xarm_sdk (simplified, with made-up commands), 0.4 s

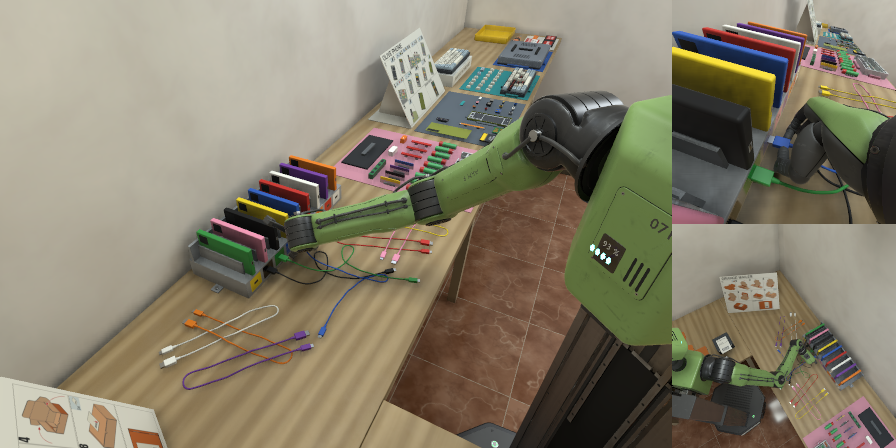R 368 -610 18, 27 -29 -92, -76 -65 -1, 4, tips 18 34 106, 18 59 107, 7 45 62, -10 43 55. Base. Camera 540 224 789, -25 -74 -63, -94 34 -2
arm.set_servo_cartesian([367.9, -610.2, 18.2, -179.1, -23.5, -49.6])
arm.set_gripper_position(32)
arm.move_thumb(17.6, 33.6, 106.5)
arm.move_index(18.2, 59.2, 107.5)
arm.move_middle(6.7, 45.3, 62.1)
arm.move_ring(-9.9, 43.1, 55.3)
base.move(0.0, 0.0, 0.0)

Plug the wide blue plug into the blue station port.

arm.set_servo_cartesian([370.2, -612.7, 17.8, -179.1, -23.5, -49.5])
arm.set_gripper_position(0)
arm.move_thumb(20.2, 44.7, 101.4)
arm.move_index(20.2, 48.3, 101.5)
arm.move_middle(6.7, 45.3, 63.1)
arm.move_ring(-9.9, 43.2, 55.2)
base.move(0.1, 0.0, 0.0)
